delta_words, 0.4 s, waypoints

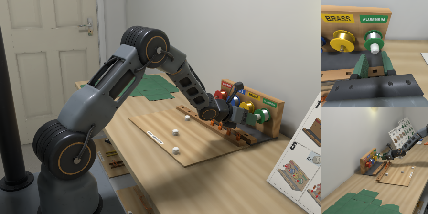R 324 426 979, 87 36 32, 42 -24 -88, 36. Base. Camera 1314, 1 37 93, 100 -2 0

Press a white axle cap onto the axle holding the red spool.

R left 103 down 1 away 3 tipnear 2 cw 16 tipleft 22 B500500500
